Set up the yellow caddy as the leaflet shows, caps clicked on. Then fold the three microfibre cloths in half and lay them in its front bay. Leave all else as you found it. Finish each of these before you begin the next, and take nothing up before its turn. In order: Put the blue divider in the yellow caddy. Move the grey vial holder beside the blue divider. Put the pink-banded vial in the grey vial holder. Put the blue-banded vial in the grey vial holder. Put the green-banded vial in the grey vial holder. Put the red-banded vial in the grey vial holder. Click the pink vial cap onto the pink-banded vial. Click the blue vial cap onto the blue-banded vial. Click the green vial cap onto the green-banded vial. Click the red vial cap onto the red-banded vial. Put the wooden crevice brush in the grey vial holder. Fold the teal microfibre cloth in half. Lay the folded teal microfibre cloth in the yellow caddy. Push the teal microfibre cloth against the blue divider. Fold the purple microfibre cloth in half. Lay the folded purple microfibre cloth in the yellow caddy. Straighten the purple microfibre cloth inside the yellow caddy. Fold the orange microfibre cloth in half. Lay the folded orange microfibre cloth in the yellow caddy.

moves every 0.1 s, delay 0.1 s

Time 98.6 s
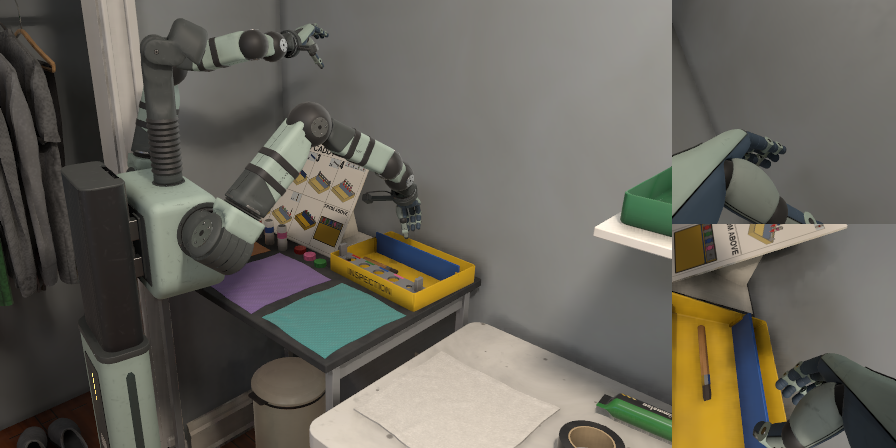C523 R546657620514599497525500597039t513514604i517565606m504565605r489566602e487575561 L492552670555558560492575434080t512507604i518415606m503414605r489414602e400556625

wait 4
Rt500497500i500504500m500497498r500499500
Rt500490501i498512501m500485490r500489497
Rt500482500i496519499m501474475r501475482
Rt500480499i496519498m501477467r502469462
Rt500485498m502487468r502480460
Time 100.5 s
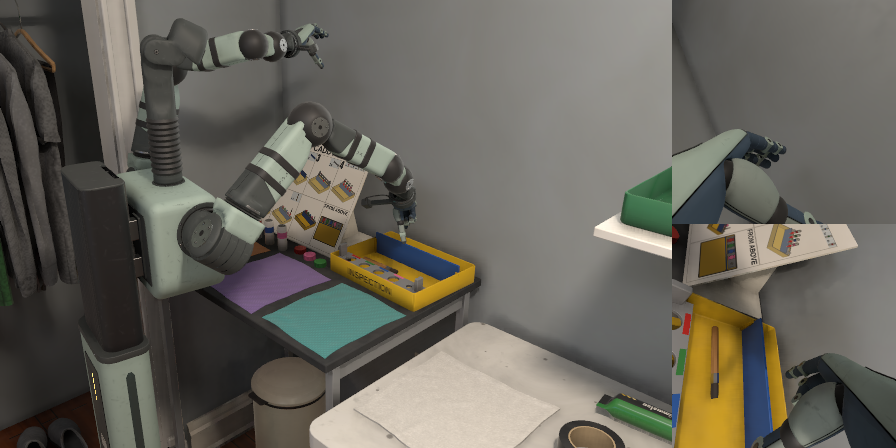C523 R544658619517599499513499599060t512489603i513589604m505537563r492533556e487575560 L492552670555558560492575434080t512507604i518415606m503414605r489414602e400556625

R490504494500486497500
R491504494501486497500
R491504494501486497500
R491504494501486497500
R490504495501486497500
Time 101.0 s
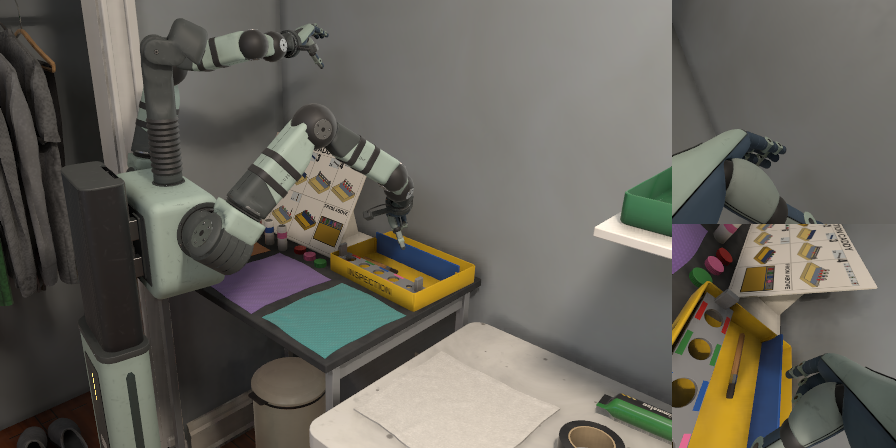C523 R539661616522597506486498599060t512489603i513589604m505537563r492533556e489575557 L492552670555558560492575434080t512507604i518415606m503414605r489414602e400556625

R490504495500486497500
R491504494500486498500
R491504494501486498500
R491503494501486497500
R490504494500486497500
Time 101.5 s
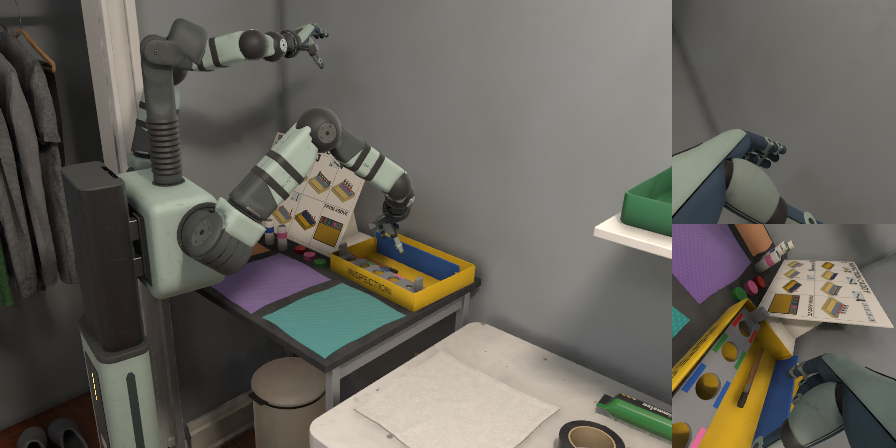C523 R535663613525596513460498592060t512489603i513589604m505537563r492533556e492577555 L492552670555558560492575434080t512507604i518415606m503414605r489414602e400556625

R491504494500487497500
R491504495501487497500
R492503495501487498500
R493502496500489498500
R494502497500492498500
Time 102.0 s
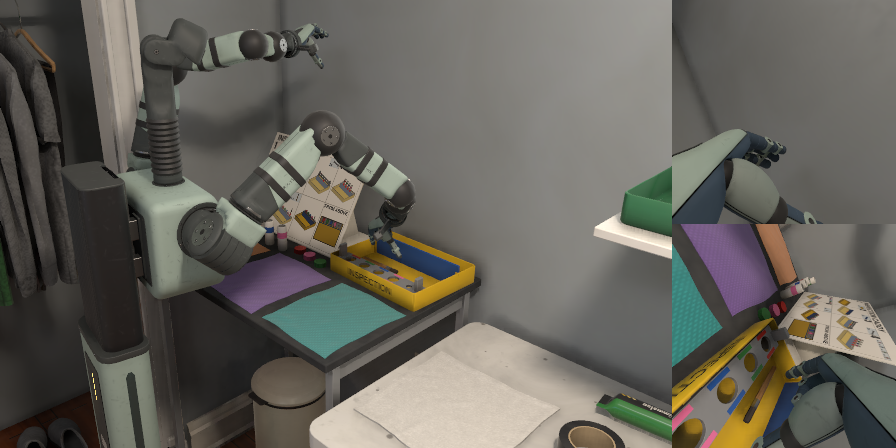C523 R531665611525594521438499579060t512489603i513589604m505537563r492533556e493578555 L492552670555558560492575434080t512507604i518415606m503414605r489414602e400556625

R495501498500495499500
R497500498500497499500
hold
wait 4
R499500501
hold
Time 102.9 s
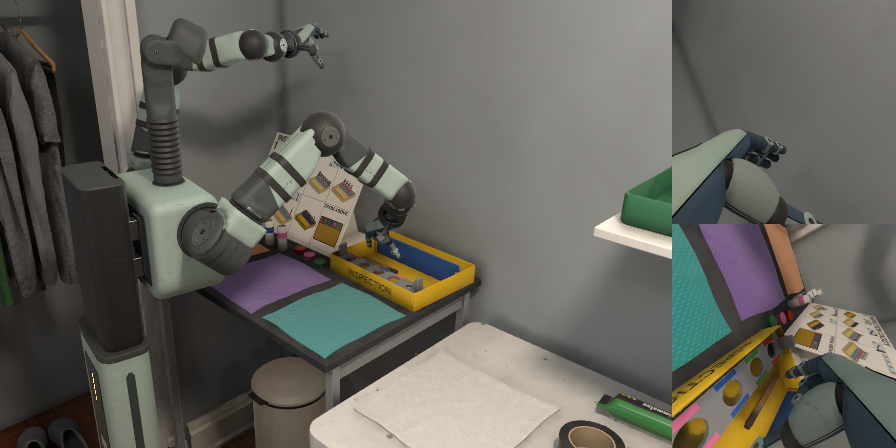C523 R530666610526594523433501574060t512489603i513589604m505537563r492533556e494579555 L492552670555558560492575434080t512507604i518415606m503414605r489414602e400556625

hold
hold
L498498500
R498500499e503500501 L498495500e502496501
Re505498503 L498491500e502492501
R499500500e507496504 L498488500e502488501
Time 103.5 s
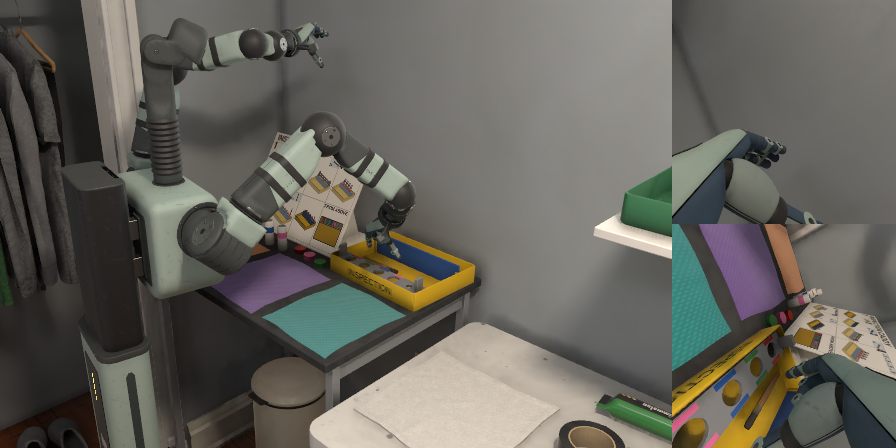C523 R530666610526594523433501574060t512489603i513589604m505537563r492533556e494579555 L492551670554558560492575434080t512507604i518415606m503414605r489414602e400556625

Re507495504 L499485500e502485501
R499500500e508494505 L499483500e502483500
Re508494505 L498482499e502482500
Re508494505 L498481499e502481501
Re507494505 L498482500e502482501
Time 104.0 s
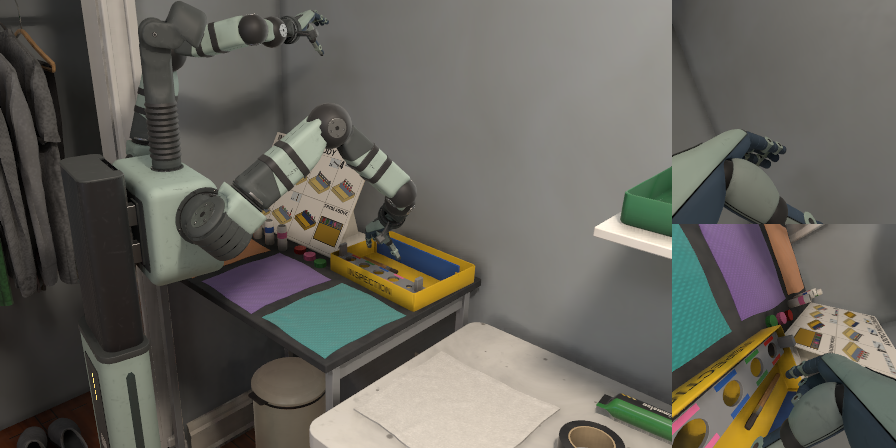C523 R530666610526594523433500574060t512489603i513589604m505537563r492533556e497575558 L492543670554558560492575434080t512507604i518415606m503414605r489414602e400547625

Re507495504 L498484500e502484501
R498499499e505497503 L498486500e502488501
Re504498502 L498490500e502492501
L498495500e502496500
R499498500
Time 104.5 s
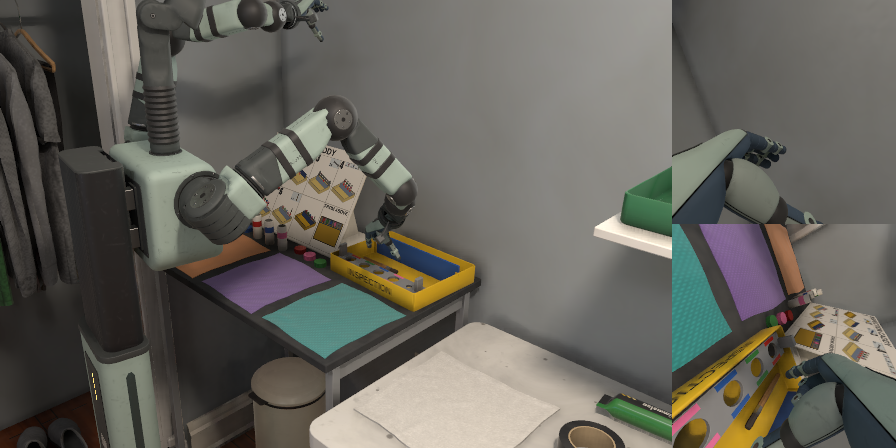C523 R530666610526594523433500574060t512489603i513589604m505537563r492533556e500571559 L492535670554558560492575434080t512507604i518415606m503414605r489414602e400539626

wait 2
R499499500
hold
R499499499
R500499497 B500501502
R501499495500501500500 B500501504
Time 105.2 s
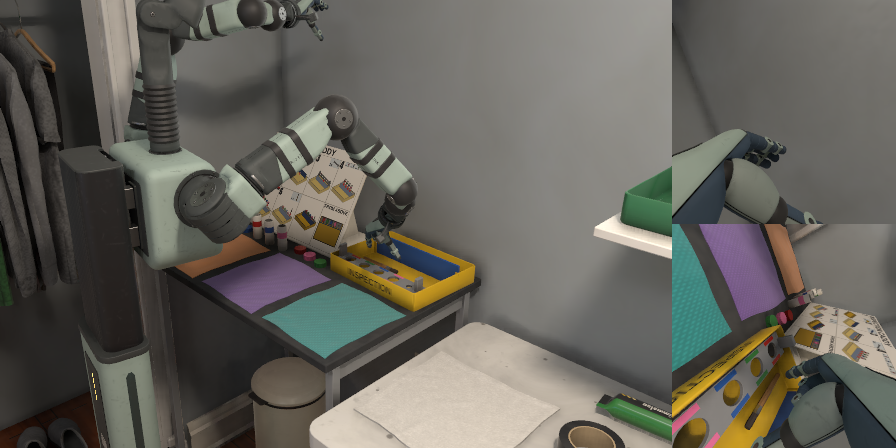C523 R530666610526594523433500574060t512489603i513589604m505537563r492533556e500571559 L492535670555558560492575434080t512507604i518415606m503414605r489414602e400539625

R501499493500502500500 L498499500 B500502506
R502499490500502500500 B500502508
R503499488500502500500 B500503510
R504499486500502500500 B500503512
R505499484500503500500 B500504514
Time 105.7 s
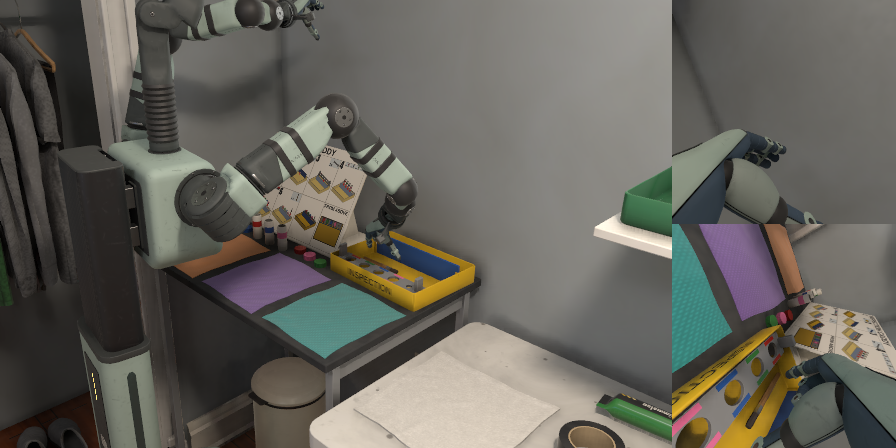C523 R530666610526594523433500574060t512489603i513589604m505537563r492533556e500571560 L489535673553558562494575434080t512507604i518415606m503414605r489414602e398539626

R505499482500503500500 B500504516
R506499480500503500500 B500505517
R507499479500504500500 B500505518
R507499477499504500500 B500506520
R508499476500504500500 B500506521
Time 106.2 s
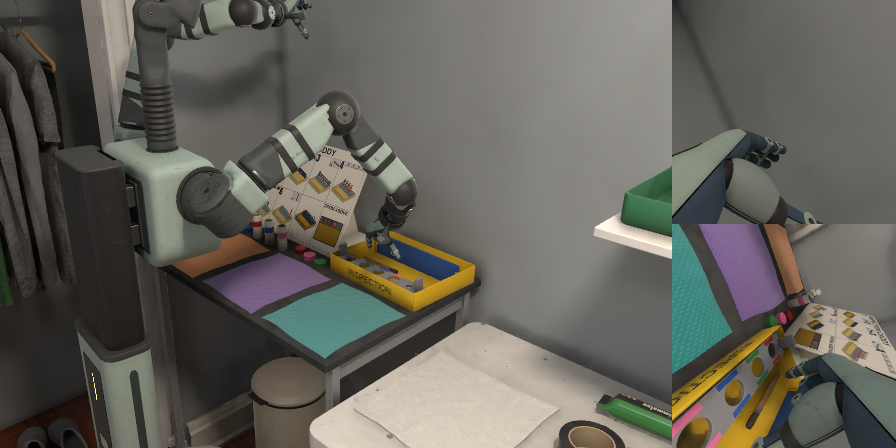C523 R530666609525594523433500575060t512489603i513589604m505537563r492533556e501570563 L480535680549558565498575434080t512507604i518415606m503414605r489414602e393539628

R508499475500505500500 B500506521
R508499474500505499500 B500506522
R509499473500505499500 B500506523
R509500472499505500500 B500507524
R509499472499505500500 B500507524
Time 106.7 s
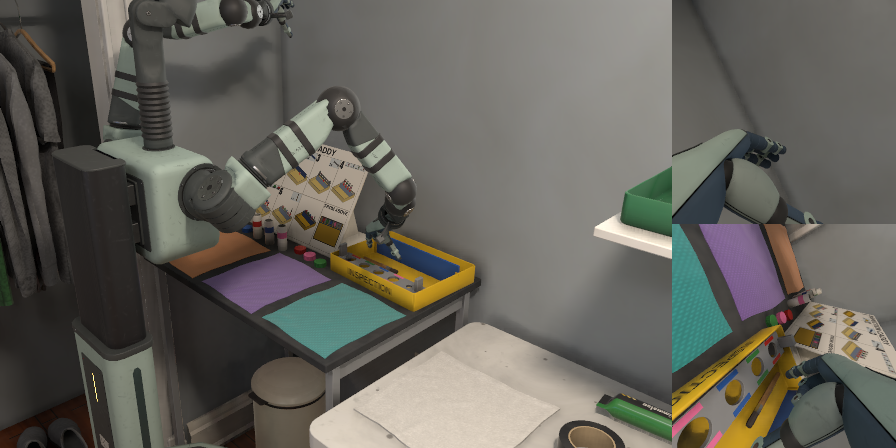C523 R530666609526594523434500575060t512489603i513589604m505537563r492533556e501568567 L468535689544558568503575434080t512507604i518415606m503414605r489414602e386539630

R508499473500504500500 B500507524
R508499473500504500500 B500506524
R509499473500505500500 B500506523
R509499473500505500500 B500506522
R508499474500505500500 B499507522
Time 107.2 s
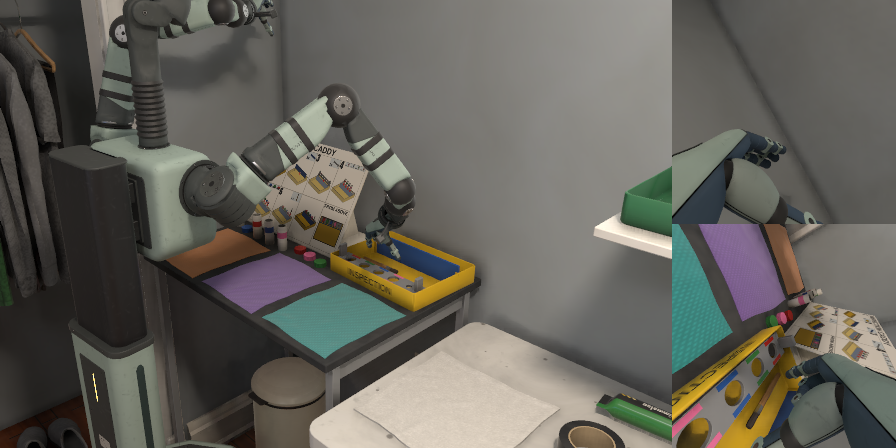C523 R530666609526594523434500575060t512489603i513589604m505537563r492533556e502568570 L454535698537558572509575435080t512507604i518415606m503414605r489414602e378539631

R507499476500504500500 B499506522
R506499477500504500500 B500506520
R507499477500504500500 B500505519
R507499479499503500500 B500505518
R506499481499503499500 B500504516
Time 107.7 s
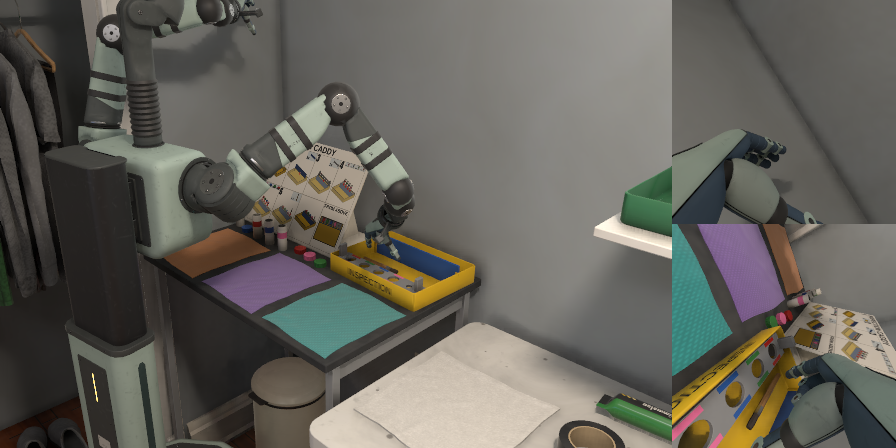C523 R530666609525594523434500575060t512489603i513589604m505537563r492533556e501567573 L441535704531558575514575436080t512507604i518415606m503414605r489414602e370539632

R505499483500503499500 B500504514
R504499486500503500500 B500504513
R504499488500502500500 B500503511
R503499490500502500500 B500502509
R502499491 B500502507
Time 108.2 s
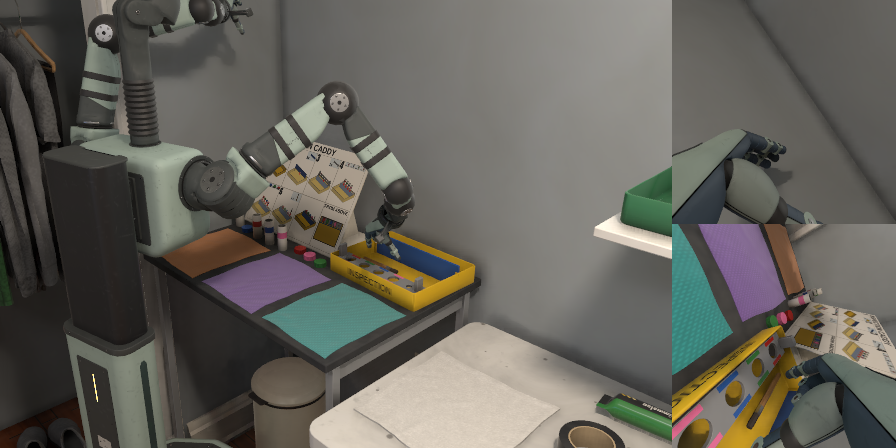C523 R530666609526594522434500575060t512489603i513589604m505537563r492533556e501567576 L432535708527558576518575436080t512507604i518415606m503414605r489414602e365539632

R501499494500501500500 B500502505
R499499497 B500501503
R498499498
R499499499
hold
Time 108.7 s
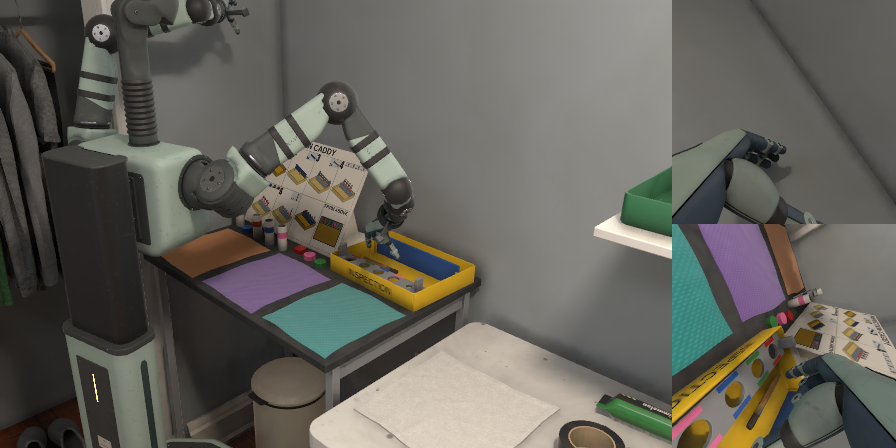C523 R530666609526594522434500575060t512489603i513589604m505537563r492533556e501567576 L430535709526558577519575437080t512507604i518415606m503414605r489414602e364539632

hold
hold
hold
R498501499
R497504499
R495507498
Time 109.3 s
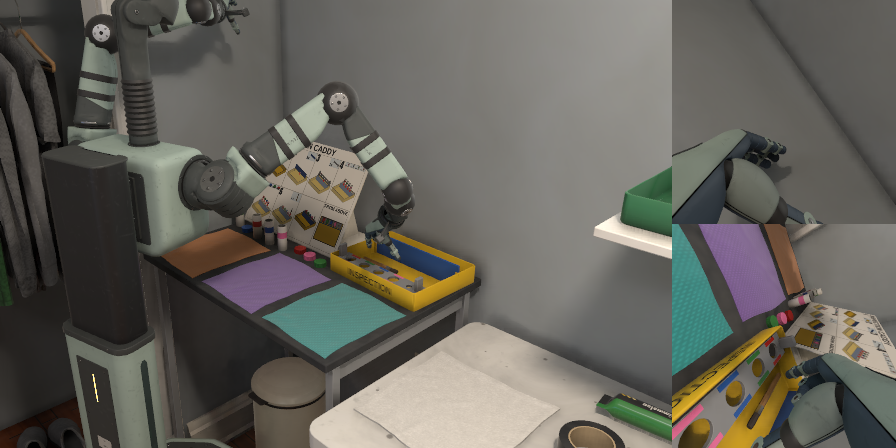C523 R530666609526594522434500575060t512489603i513589604m505537563r492533556e501568576 L430535709526558577519575437080t512507604i518415606m503414605r489414602e364539632

R494509498
R494511498
R495513497500499500500
R495512497
R497510499
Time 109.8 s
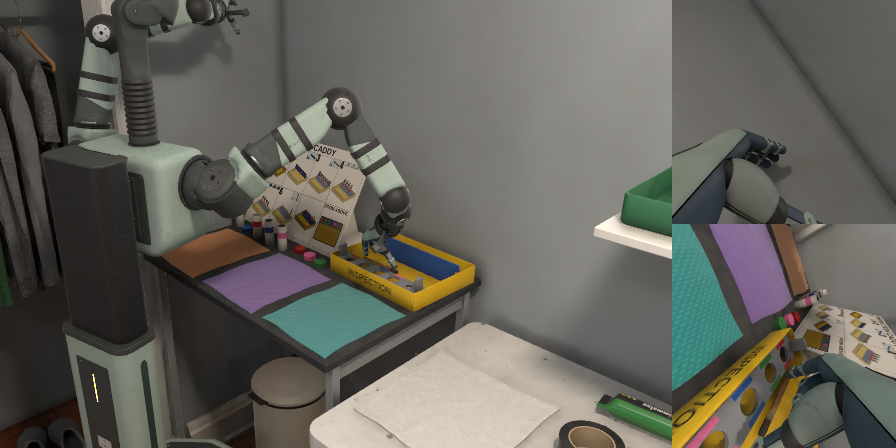C523 R528672608525594523433500574060t512489603i513589604m505537563r492533556e503571577 L430535709526558577519575437080t512507604i518415606m503414605r489414602e364539632

R498508500
R498505500
R498502499
hold
hold
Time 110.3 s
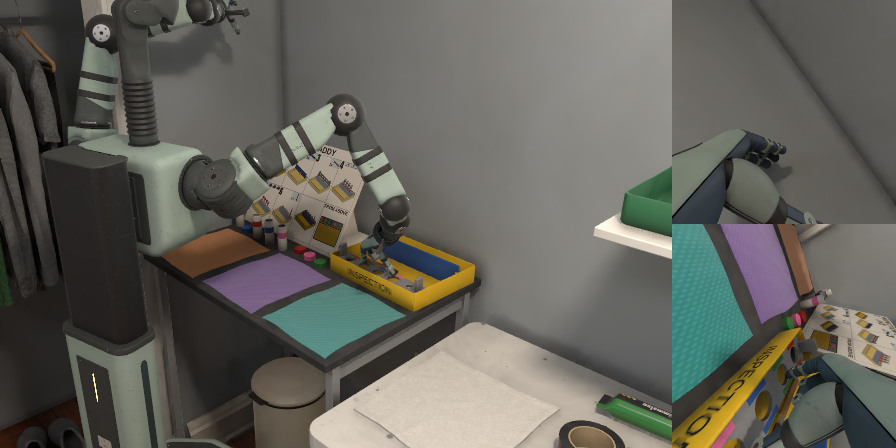C523 R527677608525594523433500574060t512489603i513589604m505537563r492533556e505574578 L430535709526558577519575437080t512507604i518415606m503414605r489414602e364539632

R499499500
hold
R499501500
R499503499
R499504499
R499503500
R498503500
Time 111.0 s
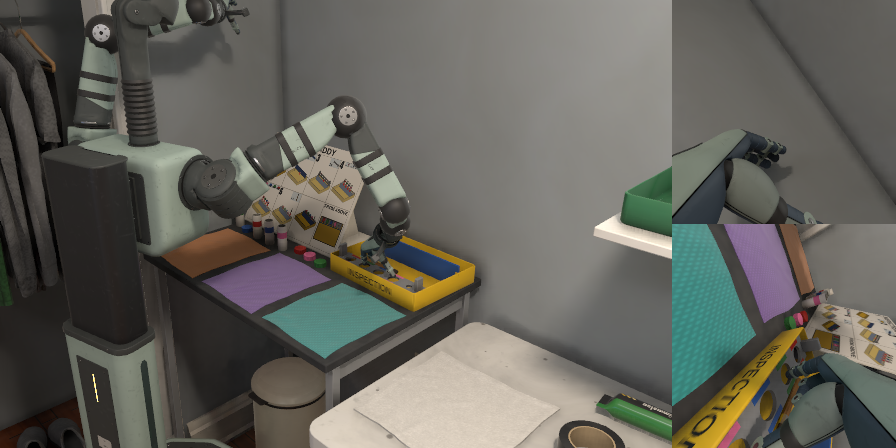C523 R527678608525594523433500574060t512489603i513589604m505537563r492533556e505575578 L430535709526558577519575437080t512507604i518415606m503414605r489414602e364539632

R498504500
R498504499
R499503499
R499502500
hold
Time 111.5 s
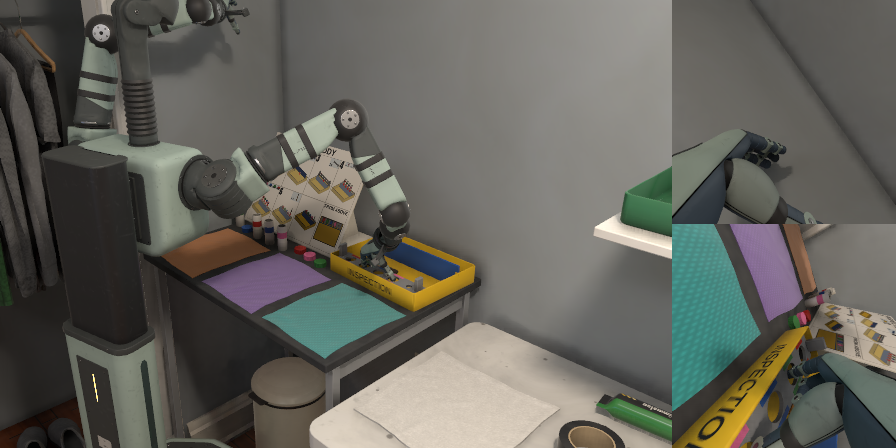C523 R527680608525594523433500574060t512489603i513589604m505537563r492533556e506577578 L430535709526558577519575437080t512507604i518415606m503414605r489414602e364539632

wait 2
Rt500503501i499496501
Ri499493502
Rt501509502i500488503m500500498r500501498
Rt500501500i500499500m500499500r500500499
Rt500503500
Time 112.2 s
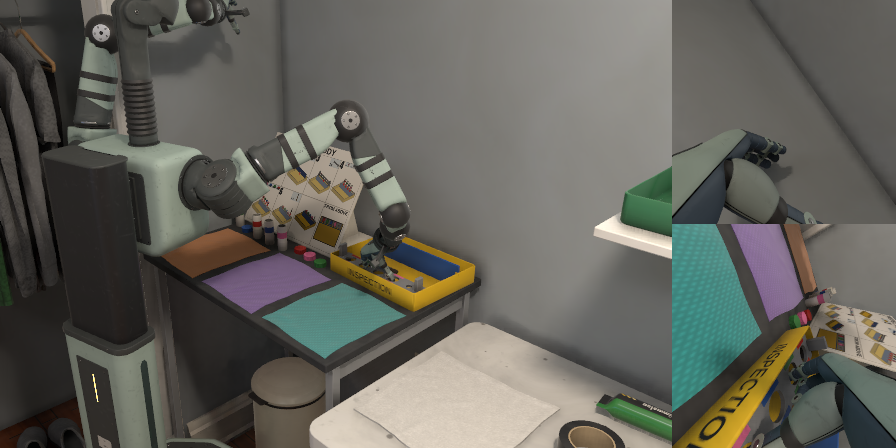C523 R527681608525594523433500574053t513493604i512582606m505537562r492534556e506577578 L430535709526558577519575437080t512507604i518415606m503414605r489414602e364539632

Rt500505501i500497500
Rt500515502i500486502m500500498r500500498
Rt501523502i501478502m500500497
Rr500500497
Ri501480501m500500497
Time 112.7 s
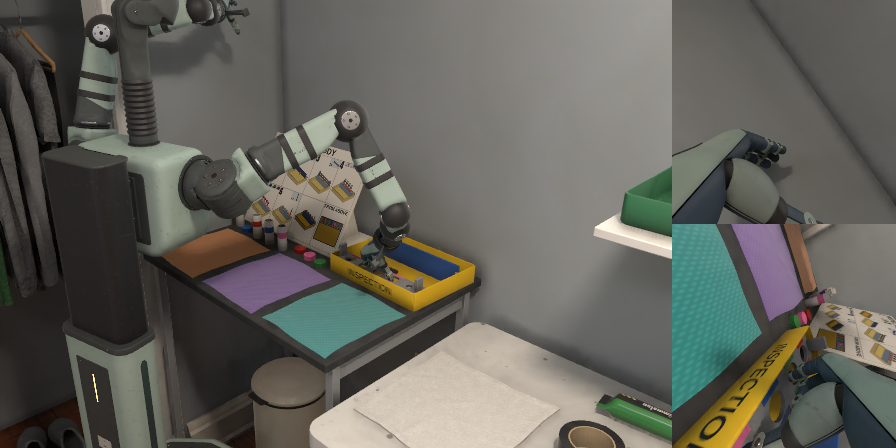C523 R527681608525594523433500574048t513497605i512580606m505536561r492534553e506577578 L430535709526558577519575437080t512507604i518415606m503414605r489414602e364539632

Rt500521501r500500498
Rm500500497r500500498
Rm500500497r500500498
hold
Rm500500497r500501498
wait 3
Rm500501499r500501499
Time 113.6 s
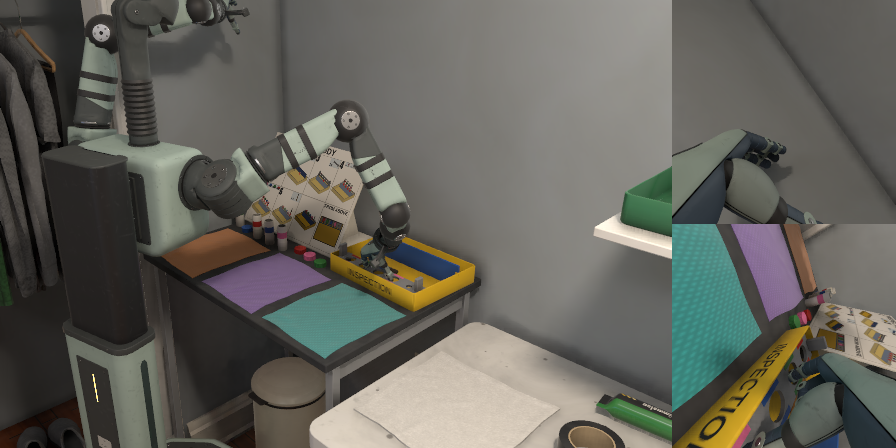C523 R527681608525594523433500574047t513498605i513580606m505537553r492535548e506577578 L430535709526558577519575437080t512507604i518415606m503414605r489414602e364539632

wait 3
R499497499
R498496499
R498494500
R499491500
R499490500
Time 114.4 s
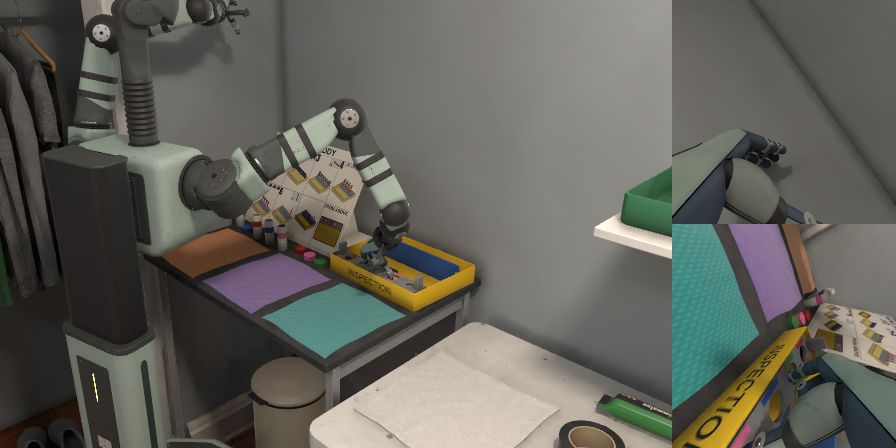C523 R527679608525594523433500574048t513498605i513580606m505537553r492536548e506576578 L430535709526558577519575437080t512507604i518415606m503414605r489414602e364539632

R499489500
R499488500
R499489500
R499489500
R499489500
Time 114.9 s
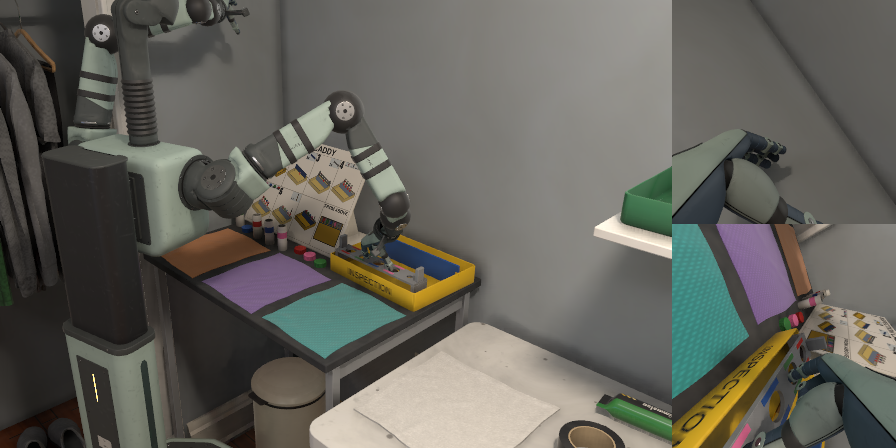C523 R527674608525594523433500574048t513498605i513580606m505537553r492536548e504572577 L430535709526558577519575437080t512507604i518415606m503414605r489414602e364539632

R499489500
R499489501
R499489500
R499489500
R499489500
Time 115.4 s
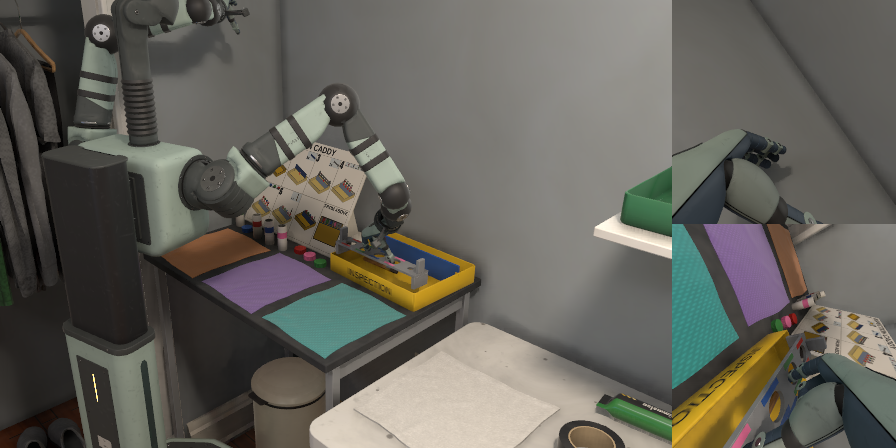C523 R528668608525594523433500574048t513498605i513580606m505537553r492536548e501569577 L430535709526558577519575437080t512507604i518415606m503414605r489414602e364539632

R499489500
R499489500
R499489500
R499490500
R499491501
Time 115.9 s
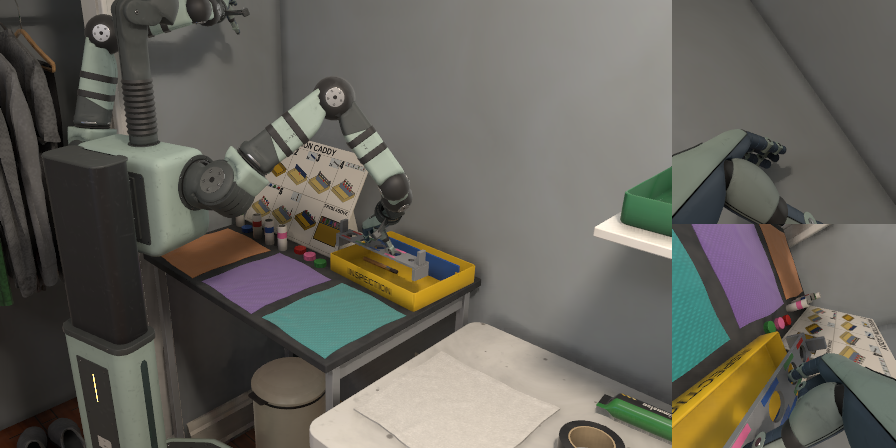C523 R528663609525594523433500574048t513498605i513580606m505537553r492536548e499565576 L430535709526558577519575437080t512507604i518415606m503414605r489414602e364539632

R499493501
R499495500
hold
hold
hold
R501498502
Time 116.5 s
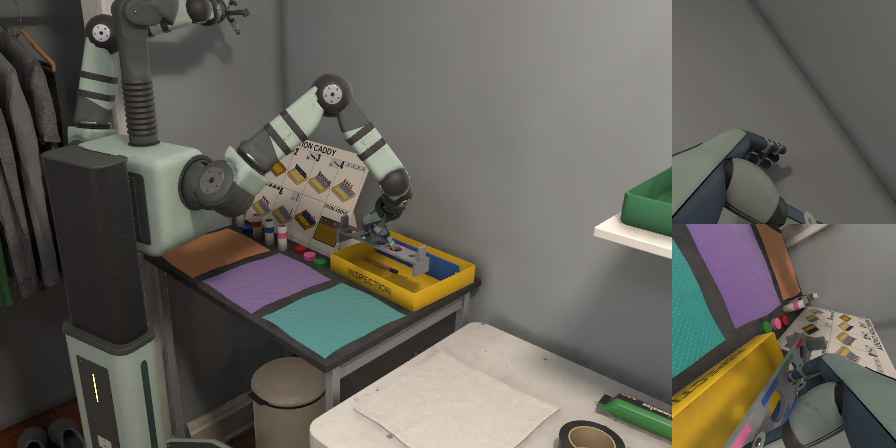C523 R528661609525594523433500574048t513498605i513580606m505537553r492536548e498563576 L430535709526558577519575437080t512507604i518415606m503414605r489414602e364539632

R505498505
R509499509
R512500512
R515500514t502521501m500501500r500501499
R518499516
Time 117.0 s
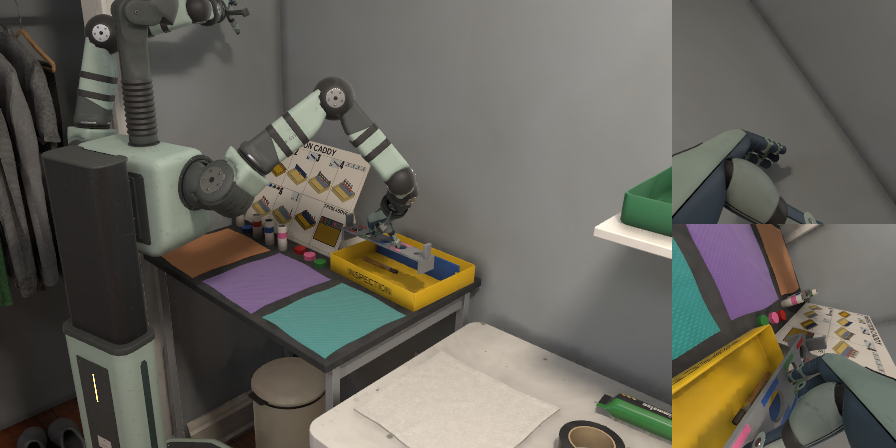C523 R532661613525594523433500574048t513498605i513580606m505537553r492536548e499566577 L430535709526558577519575437080t512507604i518415606m503414605r489414602e364539632

R518499517
R518499517501501499500
R518499516
R518499516
R518499517
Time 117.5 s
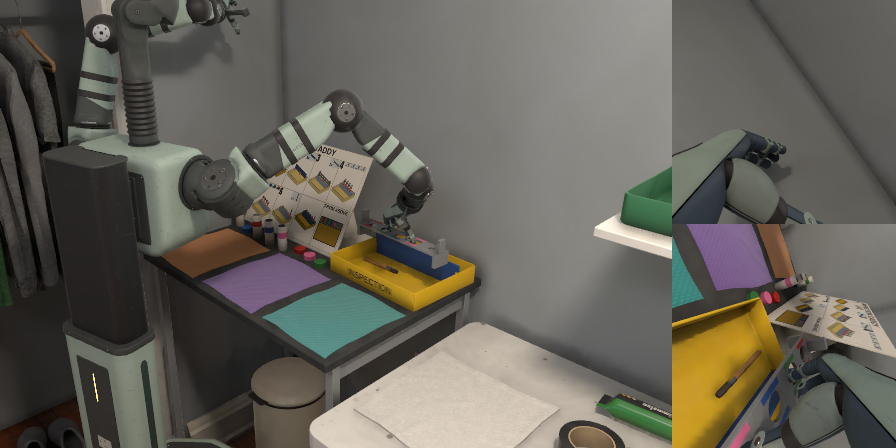C523 R543661622526594523433500575048t514498605i513580606m505538553r492536547e504573577 L430535709526558577519575437080t512507604i518415606m503414605r489414602e364539632

R518499517t499521501
R518499517
R517500516
R515501515
R513501512500500500500
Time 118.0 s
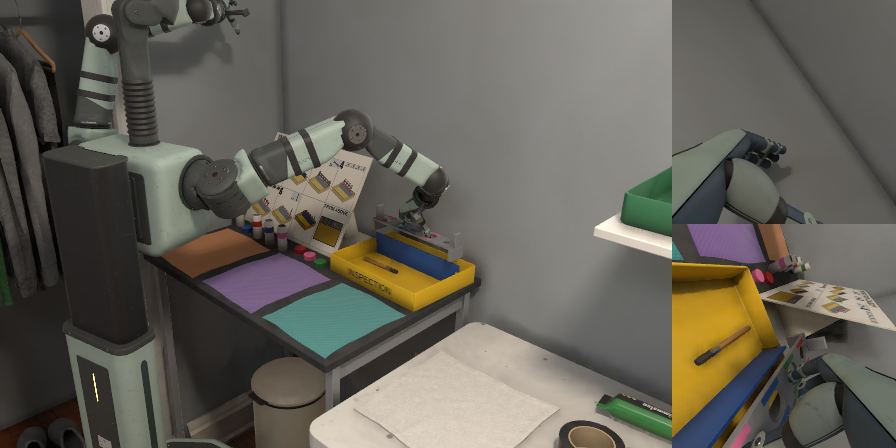C523 R553661632526594523433500575048t513498605i513580606m505538553r492536547e509583578 L430535709526558577519575437080t512507604i518415606m503414605r489414602e364539632

R510501509
R506501506
R502500503
hold
hold
